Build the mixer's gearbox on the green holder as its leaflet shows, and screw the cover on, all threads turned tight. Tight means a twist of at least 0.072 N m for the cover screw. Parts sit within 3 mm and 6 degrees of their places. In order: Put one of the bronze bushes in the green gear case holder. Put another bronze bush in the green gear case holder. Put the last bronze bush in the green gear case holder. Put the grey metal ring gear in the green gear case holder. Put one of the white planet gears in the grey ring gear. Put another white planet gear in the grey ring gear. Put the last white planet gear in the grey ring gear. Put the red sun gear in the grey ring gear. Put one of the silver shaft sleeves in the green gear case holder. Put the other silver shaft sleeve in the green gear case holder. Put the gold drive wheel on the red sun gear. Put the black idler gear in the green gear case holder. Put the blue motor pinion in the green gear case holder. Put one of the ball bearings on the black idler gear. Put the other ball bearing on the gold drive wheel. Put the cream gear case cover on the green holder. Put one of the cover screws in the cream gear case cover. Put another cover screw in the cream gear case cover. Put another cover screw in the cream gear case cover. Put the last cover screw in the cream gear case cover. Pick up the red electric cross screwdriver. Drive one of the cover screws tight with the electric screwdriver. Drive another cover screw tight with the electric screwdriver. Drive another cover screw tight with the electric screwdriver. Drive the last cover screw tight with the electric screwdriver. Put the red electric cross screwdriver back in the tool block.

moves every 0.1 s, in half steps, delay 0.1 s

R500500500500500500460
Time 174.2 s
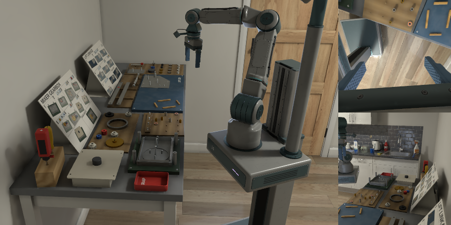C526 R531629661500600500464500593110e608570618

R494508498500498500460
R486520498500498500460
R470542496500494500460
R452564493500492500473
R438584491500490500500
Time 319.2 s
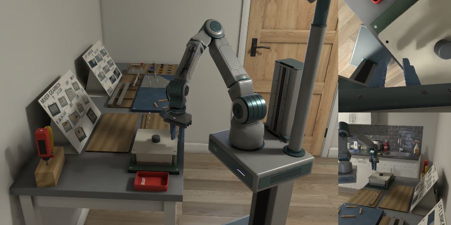C526 R509682560500600501419500559020e548583628

R459508578500524500500
R451510593500530500500e532520536
R447512599500532500500e528524536
R447512601500532502500e524522532
R447512601502532502500e518520526
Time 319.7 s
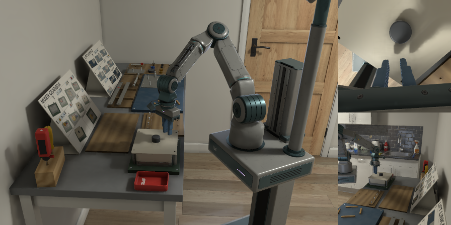C526 R497684584501600500437500578020e556588637

R447510601502532500500
R445512601500532500500
R445514601500532500500
R447520601502532502500
R449524593502530502500
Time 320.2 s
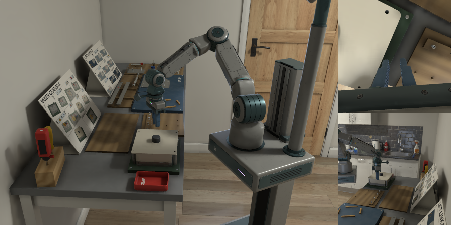C526 R484688610501600500462500592020e557594643

R453528585502528502500
R463528570500522500500
R471528552500516500500
R484526530500510500500
R492522514502506502500
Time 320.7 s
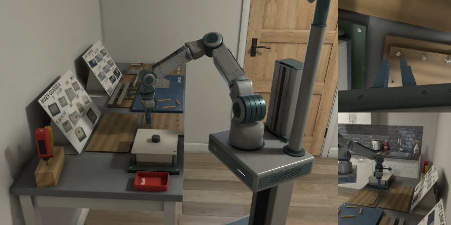C526 R475695626501600500479501598020e553602646

hold
hold
hold
hold
R500504500500504500500
R500508500500510500500
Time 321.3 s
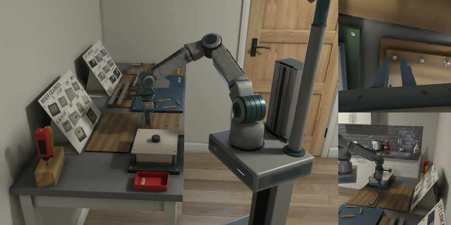C526 R475697627500600501481499598020e553602646

R500512500500518500500
R500514500500522500500
R500520500500520500500
R500524500500514500500
R500526500
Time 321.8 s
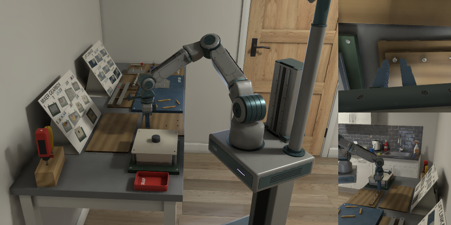C526 R475701627500600501496499600020e551603646

R500522500500502500500
R500514500
hold
hold
R500500500500500500480
R500500500
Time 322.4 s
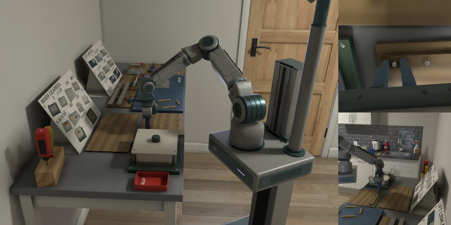C526 R475704627500600501497499600020e550604646

hold
hold
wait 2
R500486500
R502472498
R512454488
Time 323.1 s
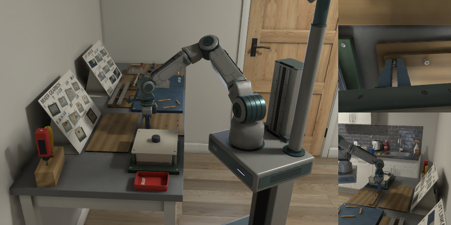C526 R475702627500600501497499600008e550604646

R526446474
R545446455e538454486
R563458439
R573466429
R575468427
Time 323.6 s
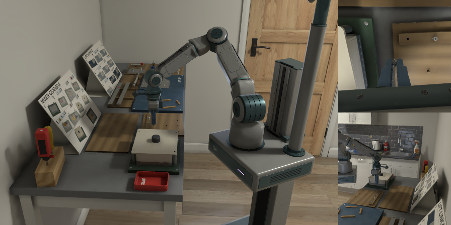C526 R487690615500600501497499600008e560591642

R573468425
R573468427
R569470431
R563474437
R551484449
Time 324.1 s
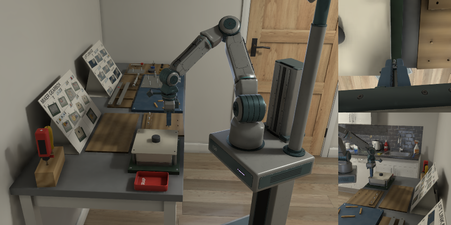C526 R503683599500600501497499600008e569580634

R538496460e516488486
R522508476
R510512490
R502510498
hold
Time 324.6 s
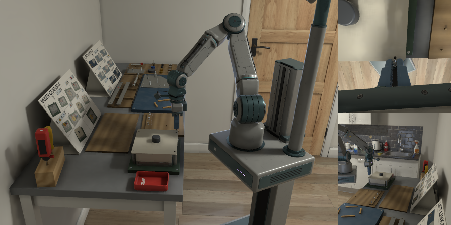C526 R510683591500600500497500600008e572576630

hold
hold
R500502500504500500500
R500506500506500500500
R500512500
R500514500
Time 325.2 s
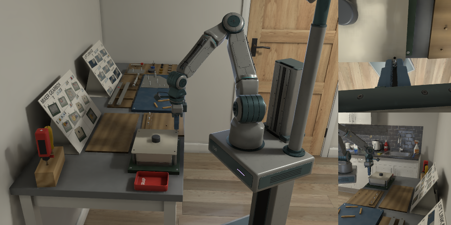C526 R510684592500600503497497600008e571575629

R500516502
R500518500
R500516500
R500512500
R500506500
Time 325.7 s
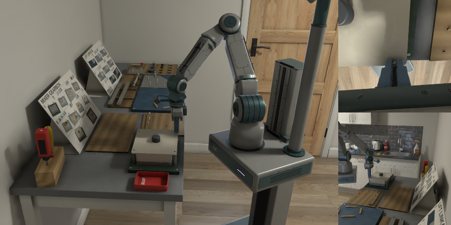C526 R510688592500600503497497600008e568576629

hold
hold
R500502500500500500510
R500502500500500500508
hold
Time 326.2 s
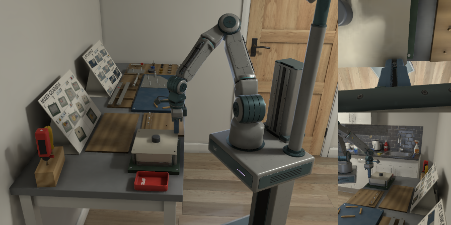C526 R510689592500600503497497600018e567577630

hold
R500492500
R500480500
R494470508500500500504
R486464520
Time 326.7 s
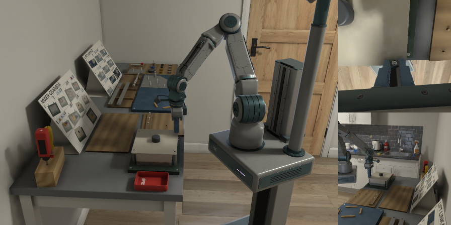C526 R509686592500600503497497600019e569576629

R472474542500502500500
R457496562
R445514577498502500500
R439520585e479548546
R439520589500502500500e477552546
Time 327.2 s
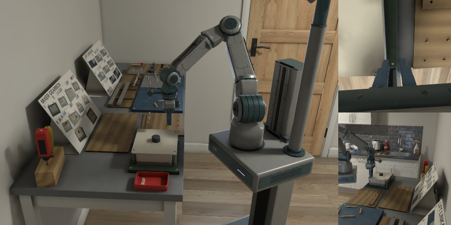C526 R500684606500600502498498600020e570579634

R439522589500502500500
R439522587
R439522587500502500500
R441520585500504502500
R443518579
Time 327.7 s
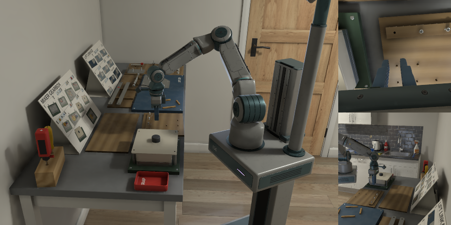C526 R483690630501600501500499600020e562595645

R453518567500502500500
R461520552
R476522536
R486518518500500502500
R496512506
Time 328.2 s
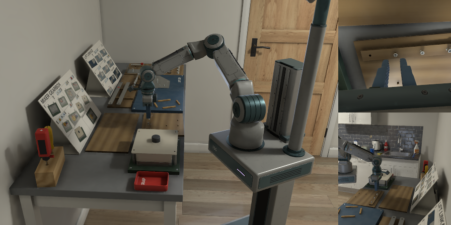C526 R475695642501600500501500600020e556603648

hold
R500502500
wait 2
R500508500
R500520498
R500532498
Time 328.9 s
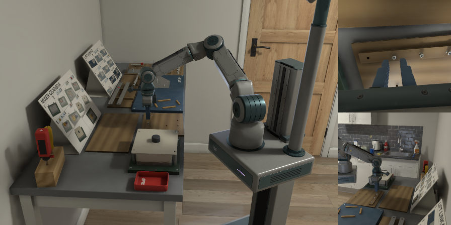C526 R475697642500600500501500600020e555605649

R500534498
R500528498
R500520498
hold
hold
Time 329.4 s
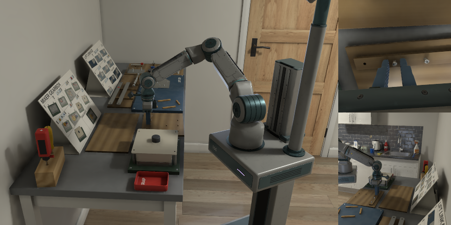C526 R475704642500600500501500600020e554608650

hold
R500500500500500500480
hold
hold
hold
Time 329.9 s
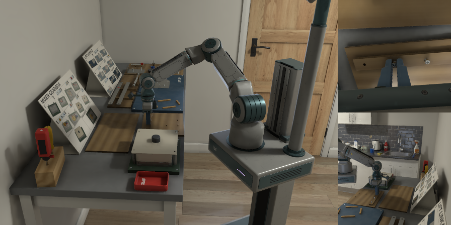C526 R475704642500600500501500600008e554608650

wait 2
R500486500
R500472500
R500450492
R498438480
R491440452
R487454424
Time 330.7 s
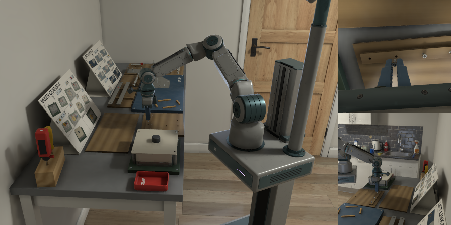C526 R474694639500600500501500600008e555601647

R483464404
R483468396
R481468394
R481470396
R483472402
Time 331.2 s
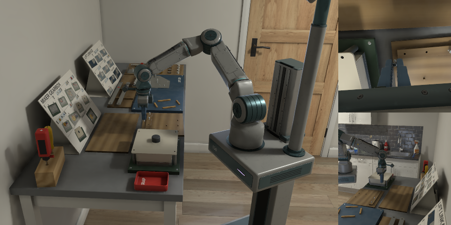C526 R471685617500600500501500600008e549595640

R485474410
R489484426
R491496444
R494508466
R498514484
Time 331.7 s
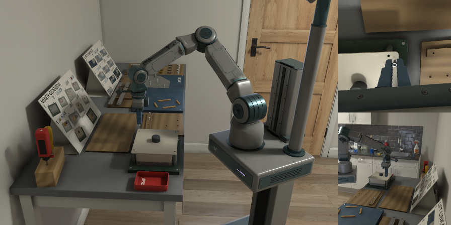C526 R467680596500600500501500600008e541591632

R500512496
hold
hold
hold
R500506500498500500500
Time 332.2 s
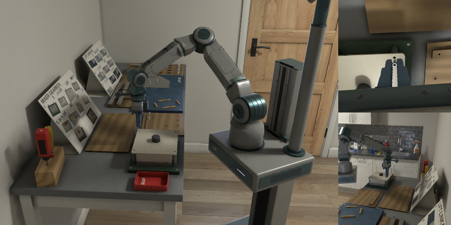C526 R467683594500600500501500600008e540592631

R500512498496500502500
R500516498496500502500
R502516498
R500518500
R500518500
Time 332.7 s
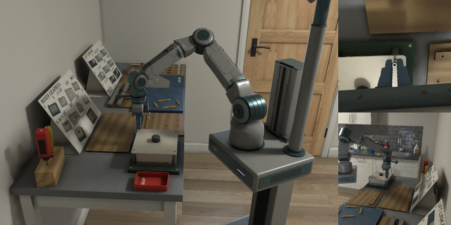C526 R467686594499600498501502600008e539593632

R500516500
R500512500
R500508500
hold
hold
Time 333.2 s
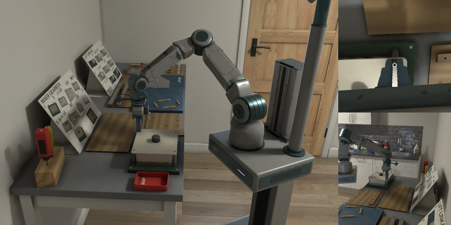C526 R467689594500600498501502600008e538595633

R500502500500500500510
R500502500500500500508
hold
hold
R500492500
R500480500
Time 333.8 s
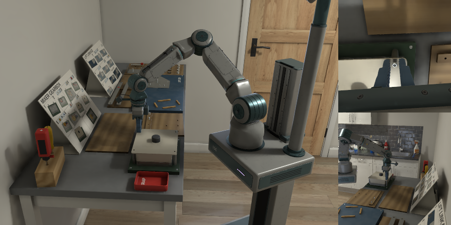C526 R467689594500600498501502600016e538595633

R502470512500500500504
R504466528
R507478554
R509498580
R513514598
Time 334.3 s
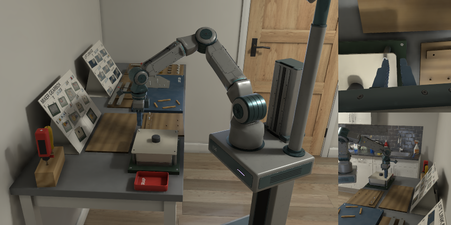C526 R468683604500600498501502600020e545593636

R515520606502500498500e536526540
R515520606
R515522606
R513520608502500500500
R515522608
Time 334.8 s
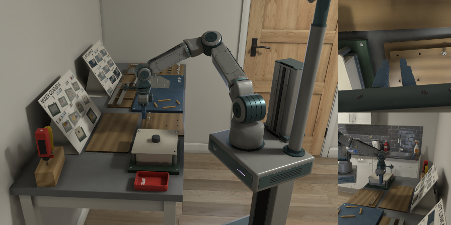C526 R472688631501600499501501600020e553600645

R513520602
R513520596502502500500
R511518582
R509520566502500500500
R505520544
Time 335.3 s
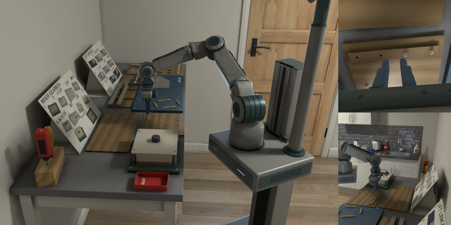C526 R475693654501600499501501600020e558607651

R504520522
R500514508
hold
hold
hold
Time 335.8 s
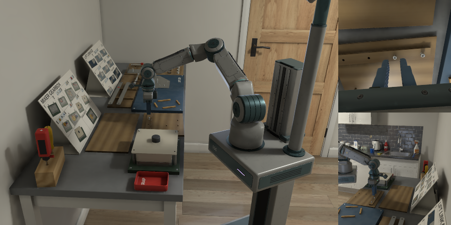C526 R475696657501600500501500600020e558609652

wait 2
R500508500
R500520500
R500530500
R500534500
R500528500
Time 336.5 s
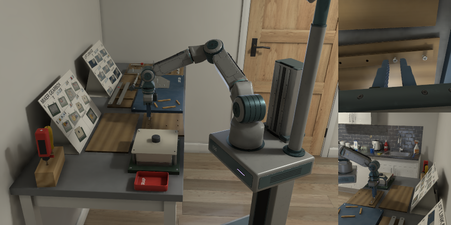C526 R475701657501600500501500600020e557610652

R500518500
R500508500
hold
hold
R500500500500500500480
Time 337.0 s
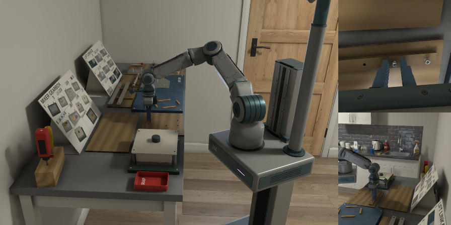C526 R475704657501600500501500600020e556613653

hold
hold
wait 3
R500486500
R500470498
R504450486
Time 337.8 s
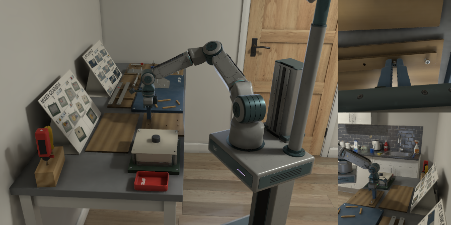C526 R475702657501600500501500600008e557611652

R510442468
R521450440
R527466412
R531478396
R533480392
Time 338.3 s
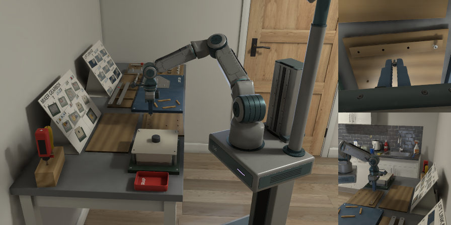C526 R479691643500600500501500600008e561599648

R535480392
R533480392
R533480392
R531480392
R533480392e494462466
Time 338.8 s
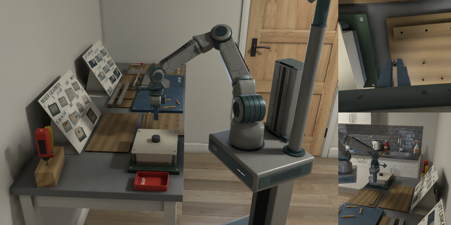C526 R487686616500600500501500600008e562587639

R533482392e490466464
R533486392e486466462
R533488390e482468458
R533490392e479470456
R533490392e475472454
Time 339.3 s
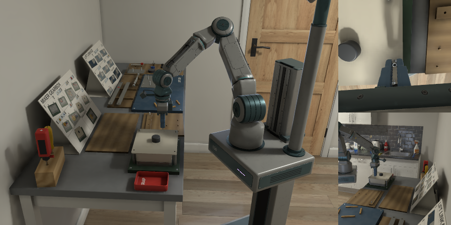C526 R496682588500600500501500600008e559578628

R533490392500500500500e471472450
R533490392e469474446
R531492396e469478446
R529492404e469482450
R523500422e471488456
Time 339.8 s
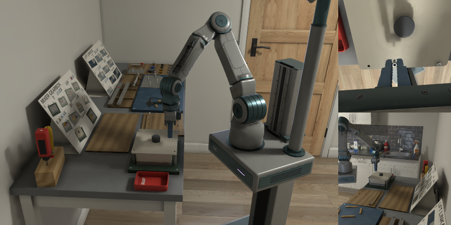C526 R504680561500600501501499600008e551572615

R519508442
R510516466
R504516484
R500510496
R500504500
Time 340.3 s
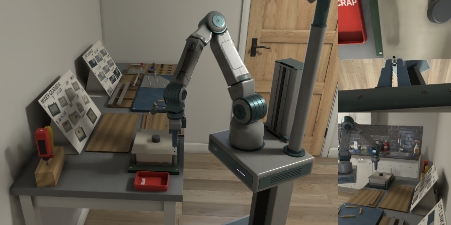C526 R507682551500600500501500600008e546571609

hold
hold
hold
R500504500
R502510498
R502514498
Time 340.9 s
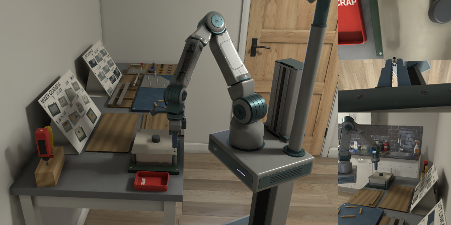C526 R507684550500600500501500600008e545571609

R500514500
R500516500
R500518500
R500516500
R500512500
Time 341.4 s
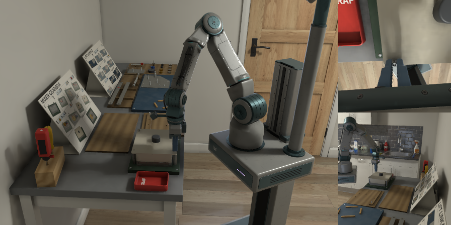C526 R507688550500600500501500600008e543572608

hold
R500502500
hold
hold
R500500500500500500510
R500500500500500500508
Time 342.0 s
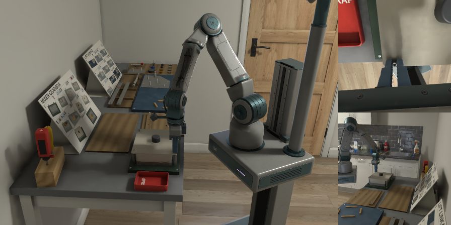C526 R507689550500600500501500600018e541573608

hold
hold
R500494500
R500480502
R496468512500500500504
R492464532
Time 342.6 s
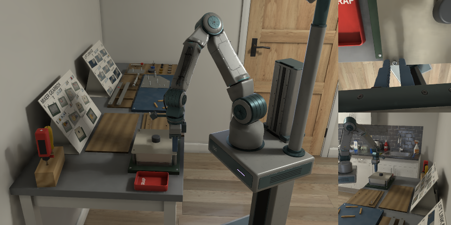C526 R507686551500600500501500600016e543572608

R483474558
R477490586e539514558
R473506602
R471512610
R471512608
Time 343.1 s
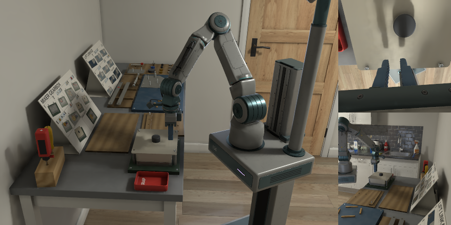C526 R501683572500600500501500600020e554575622

R471510608
R471510610
R471510610e527534550
R473512610
R471512610
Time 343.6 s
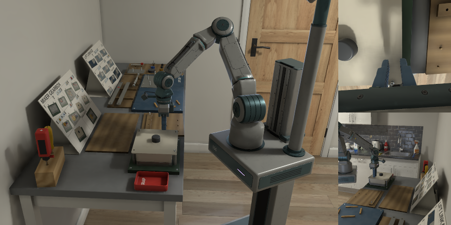C526 R495686597501600500501500600020e560581632

R471510610
R469510608
R469510610
R471512610
R471510610
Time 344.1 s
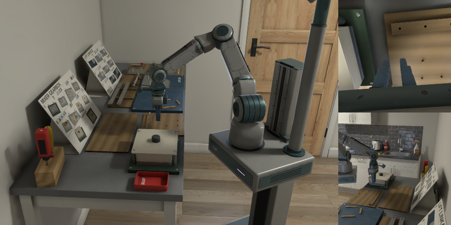C526 R487689628501600500501500600020e564592644

R471510610
R471510610
R469512610
R471512606
R473510600
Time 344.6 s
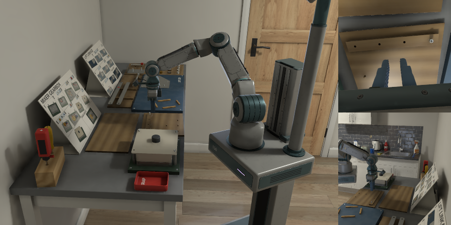C526 R480691653501600500501500600020e563601649

R475510586
R479514570
R485516548
R492518524
R498514508
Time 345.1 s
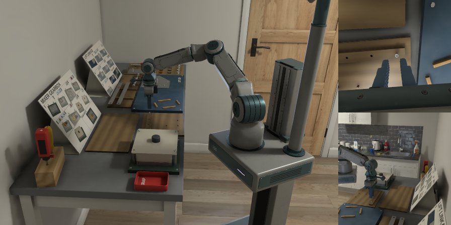C526 R475695672501600500501500600020e557612653

hold
hold
hold
R500508500
R500520502
R500530500
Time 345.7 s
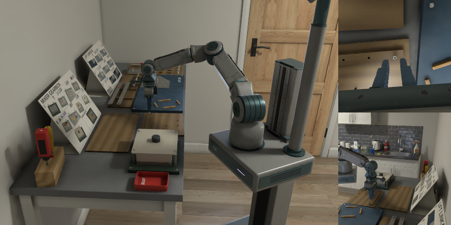C526 R475697672500600500501500600020e557613653

R500534500
R500530498
R500520500
hold
R500502500
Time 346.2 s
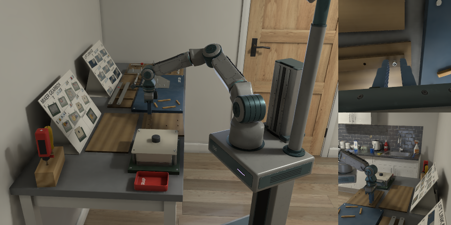C526 R475704672501600500501500600020e556616655

R500500500500500500480
hold
hold
hold
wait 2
R500484500
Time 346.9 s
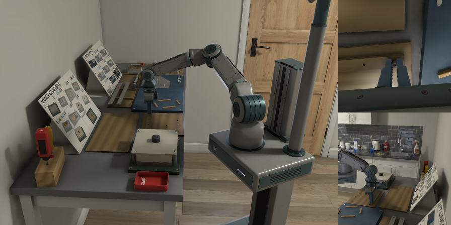C526 R475704672501600500501500600008e556617655

R500468496
R498448482
R496442460
R493452428
R491468400
